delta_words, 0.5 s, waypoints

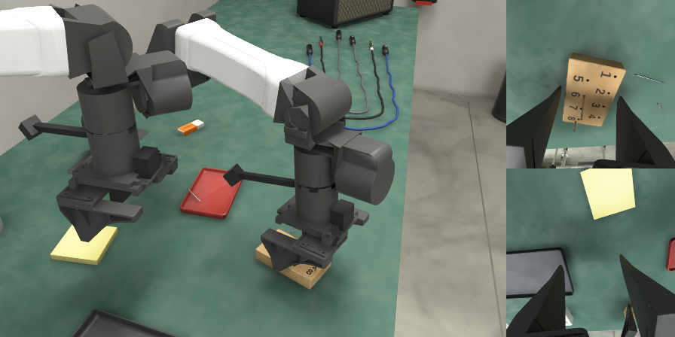R -204 409 476, 1 100 -4, 26 3 96, 75. L 61 499 507, 8 100 -6, 62 0 79, 75. Camera 523, 0 57 82, 100 -1 0

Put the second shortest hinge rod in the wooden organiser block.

R right 0 L down 7 near 1 tipaway 0 close 13
